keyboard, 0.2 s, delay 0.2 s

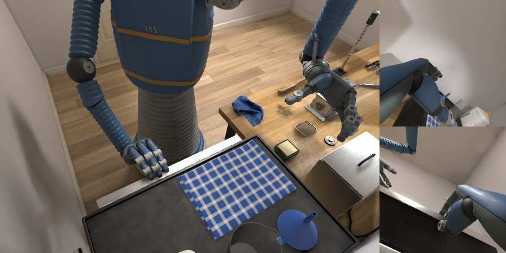R -79 778 439, 60 -8 -80, -5 -100 7, 12, tips 26 55 198, 37 93 199, 7 93 200, -22 94 193. L 421 533 516, -65 12 -75, -76 1 66, 154, tips 26 17 196, 37 -167 199, 7 -168 200, -22 -169 194. Camera 878, 2 76 65, 100 -3 0

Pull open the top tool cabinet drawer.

R> a21 w38 i2 j1 x12 L> d1 f1
